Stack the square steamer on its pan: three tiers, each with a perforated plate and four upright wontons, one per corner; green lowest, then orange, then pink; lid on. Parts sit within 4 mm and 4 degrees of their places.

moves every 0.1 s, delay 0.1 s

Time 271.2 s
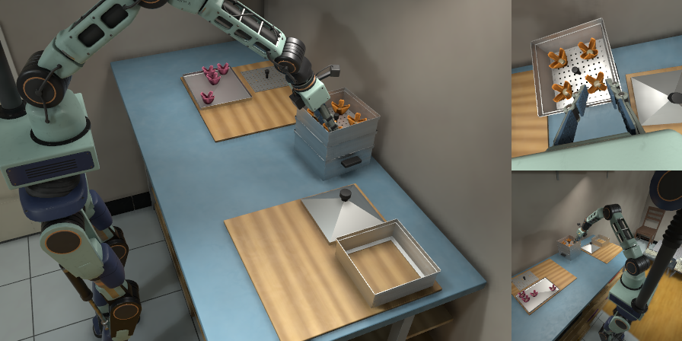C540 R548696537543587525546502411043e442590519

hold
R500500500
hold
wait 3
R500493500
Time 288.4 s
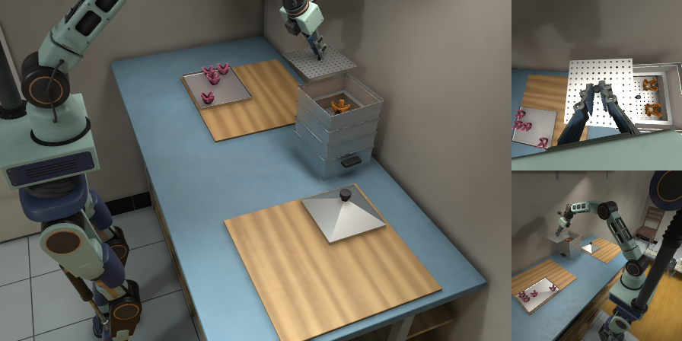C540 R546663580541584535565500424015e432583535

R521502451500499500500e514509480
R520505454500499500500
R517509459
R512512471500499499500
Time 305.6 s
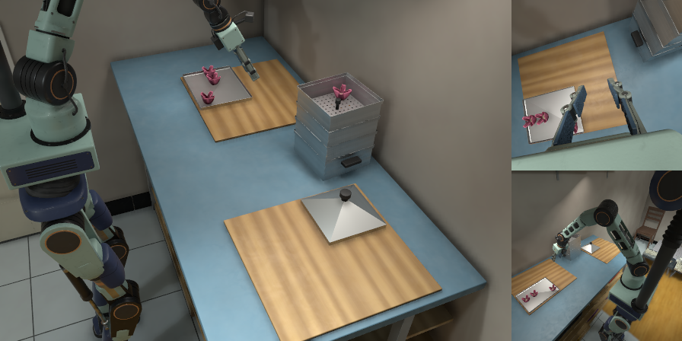C540 R492691604543589515535499406052e398575562

R455527524500502500500
R455527524500502501500
R456526523500503501500
R457526523
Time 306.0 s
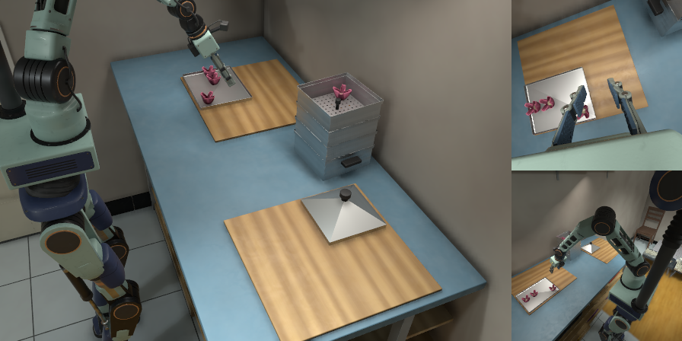C540 R472702615543589514532500405052e386579572

R459526522500502500500
R464527519
R474524514500501500500
R487518507
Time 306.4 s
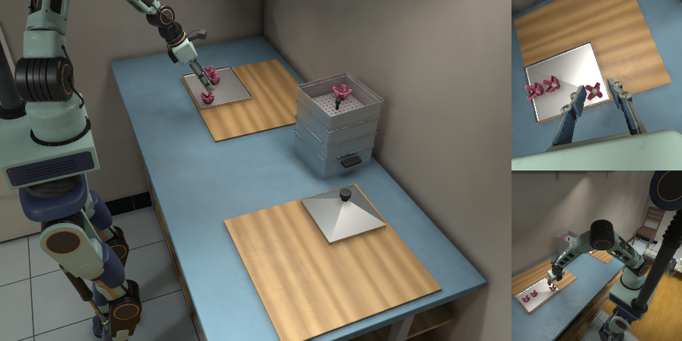C540 R455714624544589513529500404052e373587582

R496509503
R499503501
hold
hold
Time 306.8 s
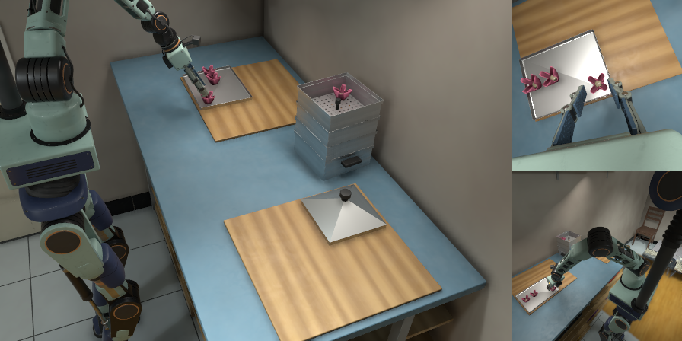C540 R452719627544589513528500404052e371591585

hold
R501504499500501501500
R501508499500503501500
R501510500
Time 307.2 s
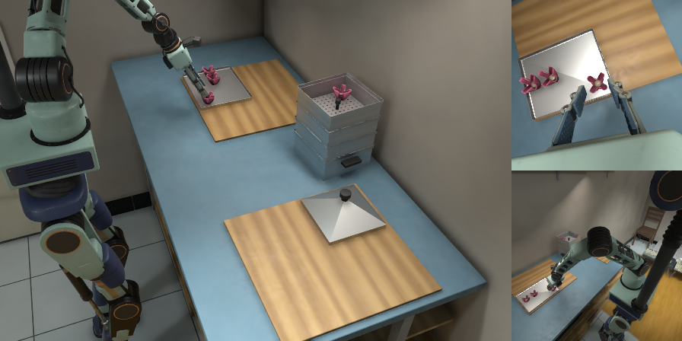C540 R452720626544589512527500404052e372591585

R500510500
R500507499
R500504500
hold
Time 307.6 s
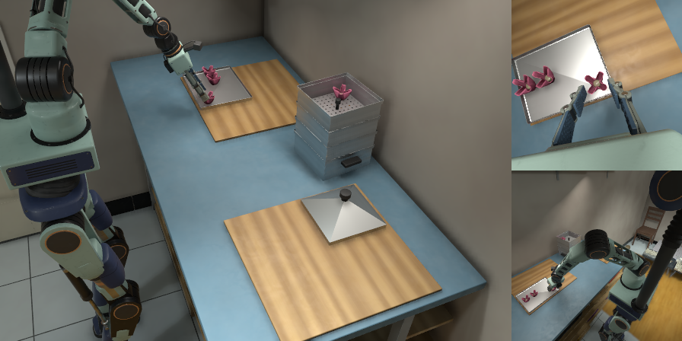C540 R452723626544589512526500403052e372593587

R500501500
R500500500500500500489
hold
hold
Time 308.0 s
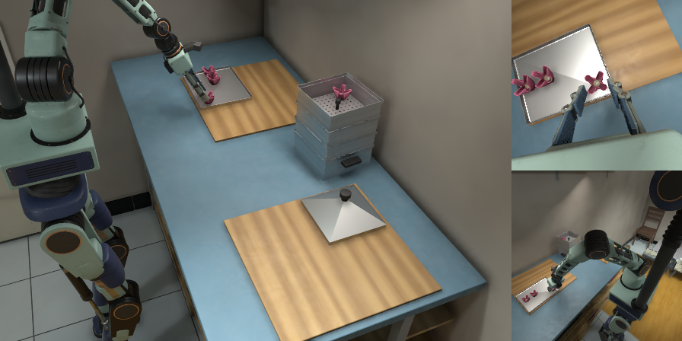C540 R452724626544589512526500403046e372594588

hold
hold
hold
R500492500
R502483499
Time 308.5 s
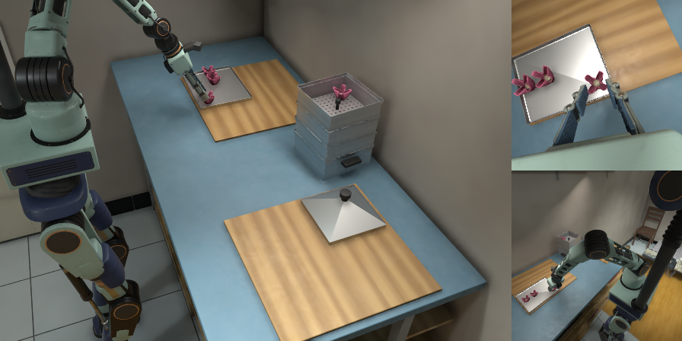C540 R452723626544589511526500403043e372594588

R508471494
R517464488500499500500
R528465482500498500500
R537470476500498500500
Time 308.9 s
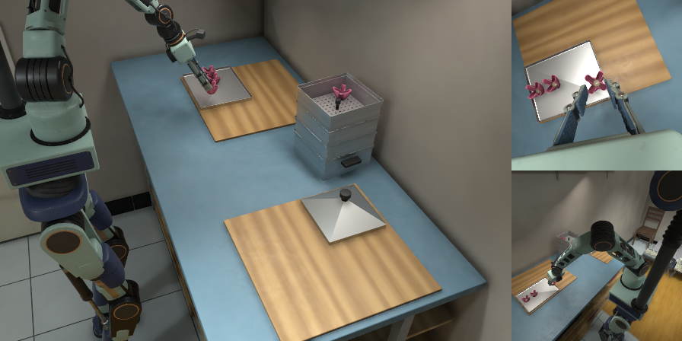C540 R457710623544589512527500404043e373586581

R541472474500498500500
R541472473500498500500
R541472473500498500500
R541473474
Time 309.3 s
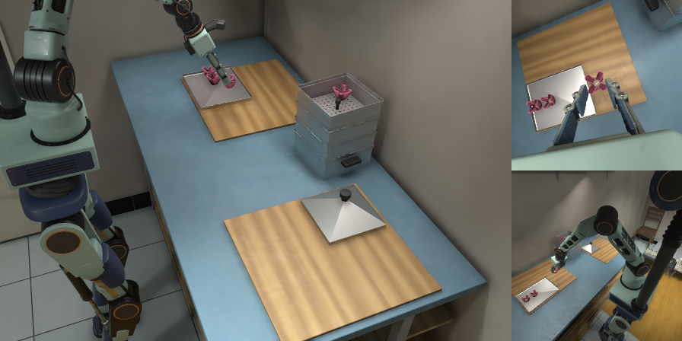C540 R474698611543589514530500405043e385577570

R541473474500498500500
R541472474500498499500
R540473473500498499500
R540473474500498500500e519496483
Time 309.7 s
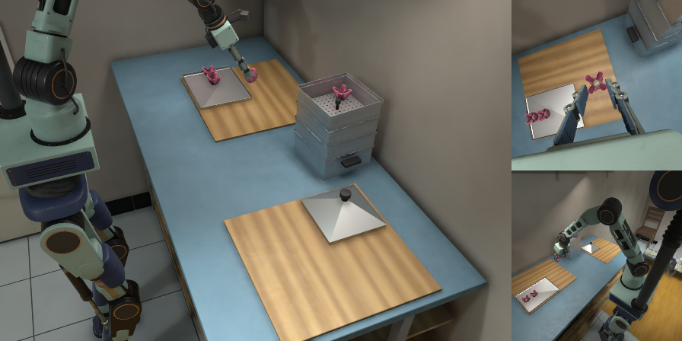C540 R492686599543589515533500405043e396572559

R542472473500498500500
R540473474500498500500
R540473474500498499500
R541473473500498499500
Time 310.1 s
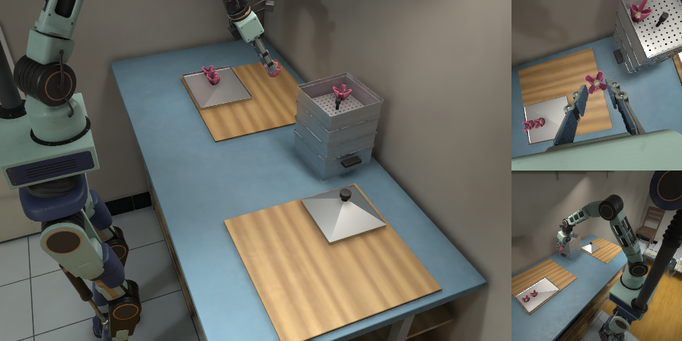C540 R510674587542589516536500407043e404571551

R540474474
R541475473500498500500
R543481472
R544489471500498499500
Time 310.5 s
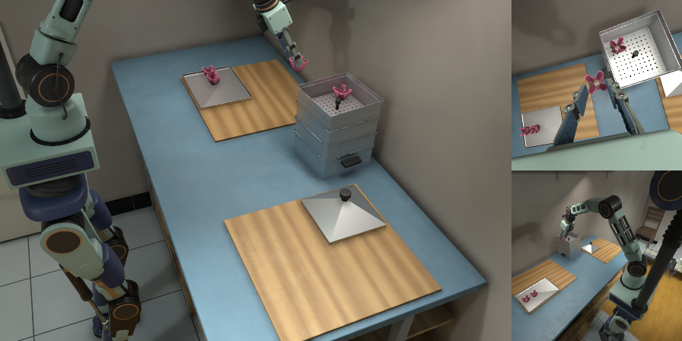C540 R525664577541589517538500408043e414573545

R546495470500498499500
R547498469500498499500
R547500469501497499500
R547501469
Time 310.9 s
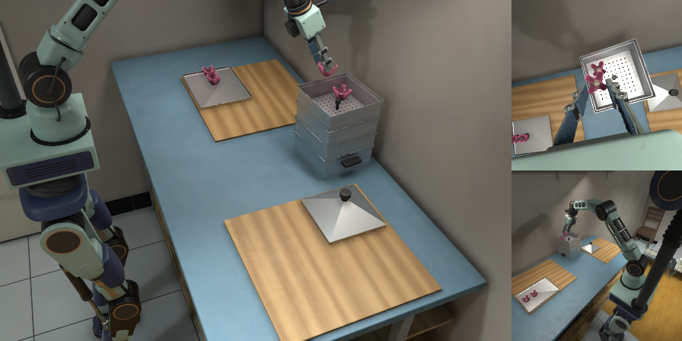C540 R547661562541590518542500409043e430582540

R545505470500498499500
R541508474500498499500
R529511482
R516512491
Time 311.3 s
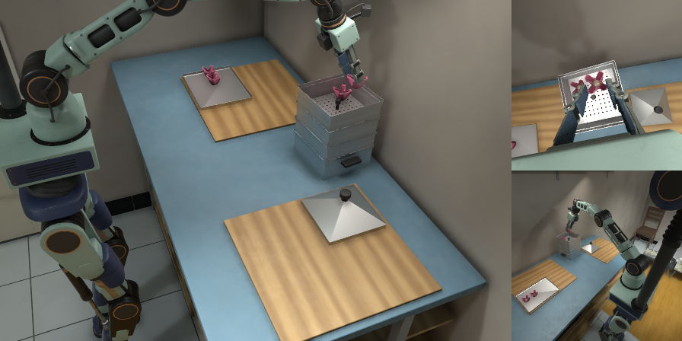C540 R565664549539590520545500411043e448601531

R506506497
R502502500
hold
hold
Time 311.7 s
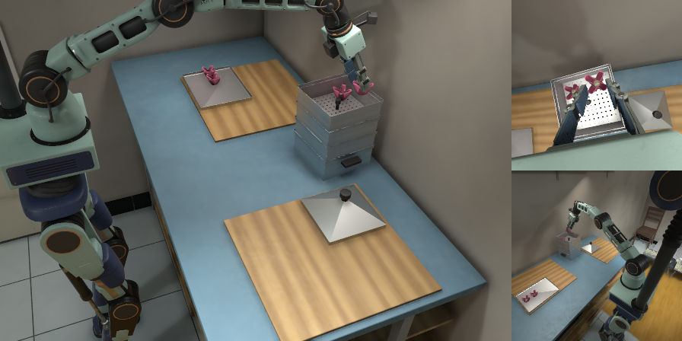C540 R568667548540589520545500411043e451607529

hold
hold
R500509500499500500500
R500519501499501501500
R500527501499501501500
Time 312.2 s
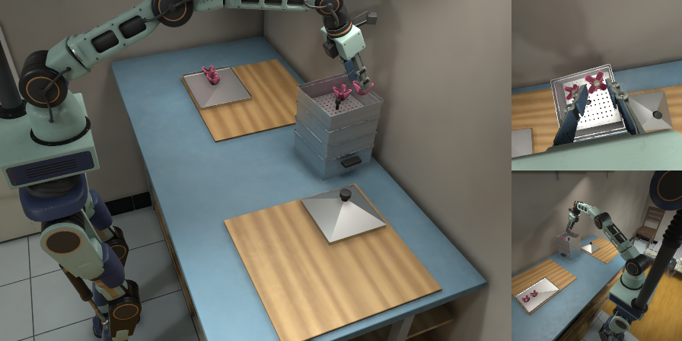C540 R567668548540589520545499411043e451606529

R500528500
R499524500
R500518500
R500511500
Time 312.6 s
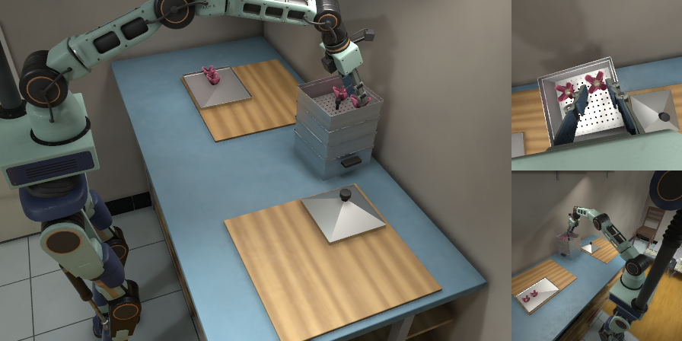C540 R567679548540590518544499410043e452608531

R500507500
hold
hold
hold
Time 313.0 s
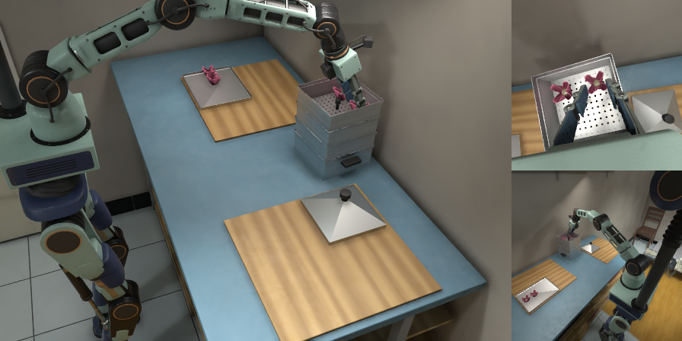C540 R567683548540590518544499410043e452609531

R500500500500500500504
hold
hold
hold
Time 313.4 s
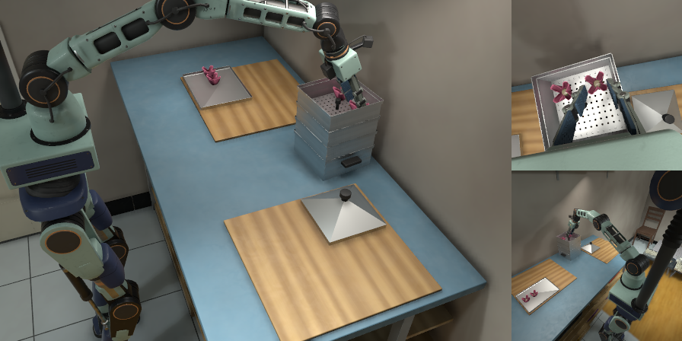C540 R567683548540590518544499410047e452609531

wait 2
R500492500
R500483500
R498471501
R495466504500500501500
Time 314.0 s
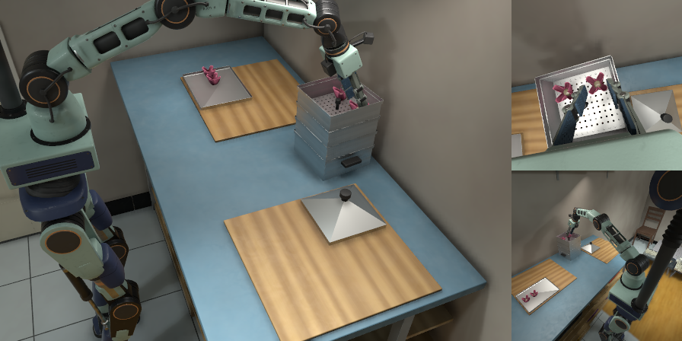C540 R567679548540590518544499410047e452608531

R485471515
R474483525499500502500e479473520
R465491534499500502500
R462497537499500502500
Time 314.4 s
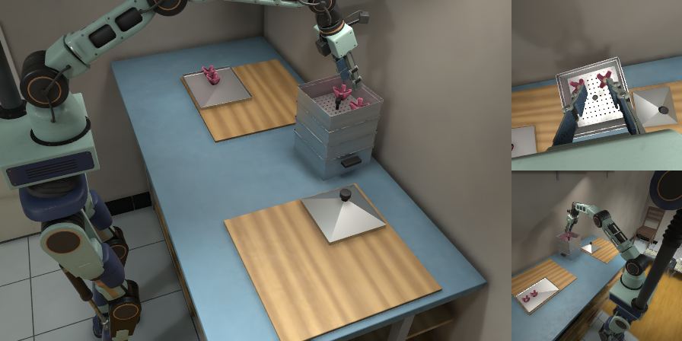C540 R561668554539590518544499410047e446600535

R461500538499500503500
R460501538498499503500
R460502538498499503500
R460503537499500503500
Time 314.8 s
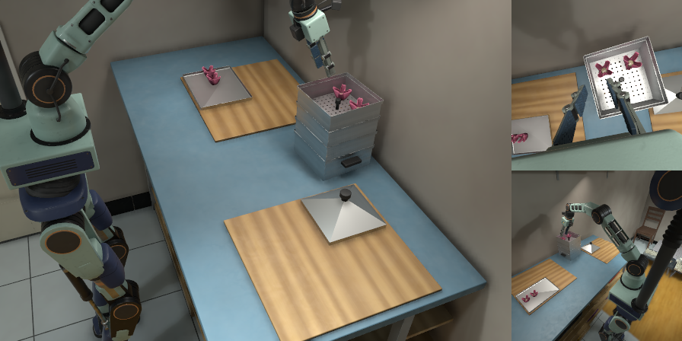C540 R547667568536592517544500410047e433588544

R462509537499500503500
R463516537499500503500
R463520536499500503500
R463522535499500503500e482499521
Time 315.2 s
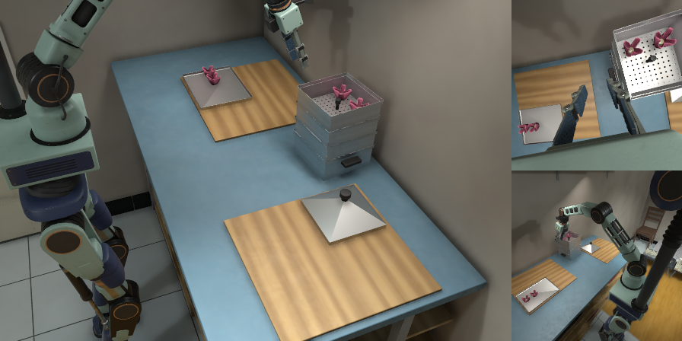C540 R528671587533593515544499410047e423582552

R464521534499500503500
R464522535
R464522535499499502500
R463522534499499503500
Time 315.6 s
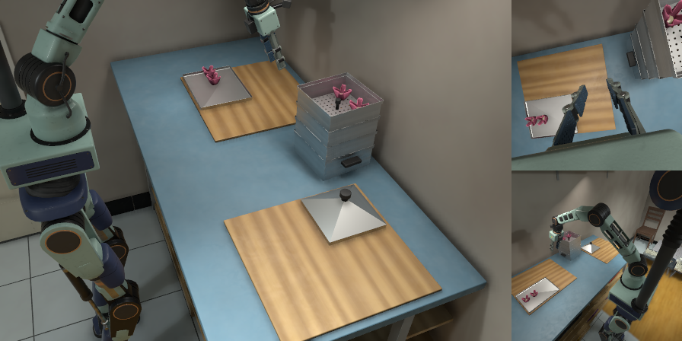C540 R514679601530594514544500410047e415582560

R464522534499500503500
R464522535499500502500
R464522535499500502500
R464522535499500502500
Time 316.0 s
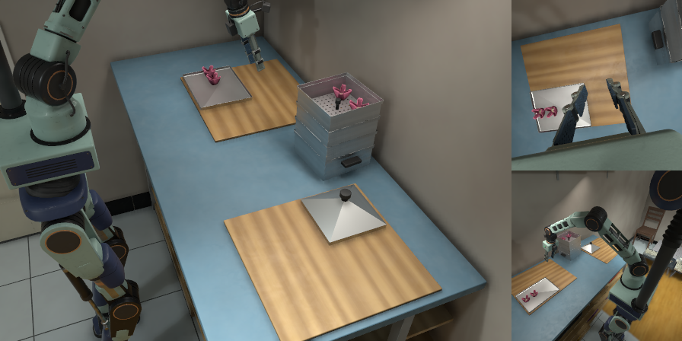C540 R496690618526596513545500410047e409585569

R464522535499500502500
R463522535499500502500
R464521535499500502500e484516521
R464521535499500503500e484518521
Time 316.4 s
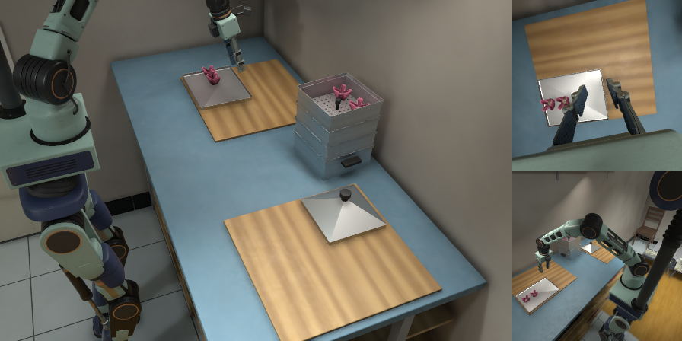C540 R481700634524597511544499410047e403590578

R464522535e486519520
R463523535500499502500e486520519
R466523533500499502500
R470523529499500502500
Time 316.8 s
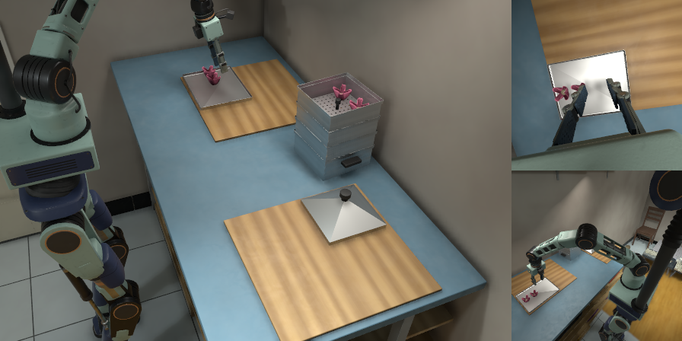C540 R465709649521597510545499411047e396599587

R479521519
R489517510
R497509504
hold
